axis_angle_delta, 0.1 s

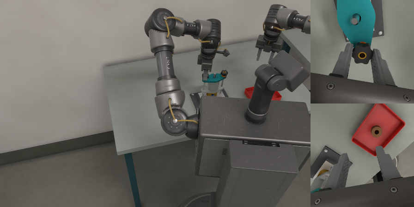R 600 -143 232, 0 0 -100, -30 -95 0, 46. L 494 143 198, 0 0 -100, -100 6 0, 32. Base. Camera -578 223 1172, 66 11 -74, 12 -99 -4

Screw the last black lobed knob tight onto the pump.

right position: 0.0 0.0 0.0
left position: 0.0 0.0 0.0; rotation: 0.00 0.00 -1.00 30.2; gripper: 2.3
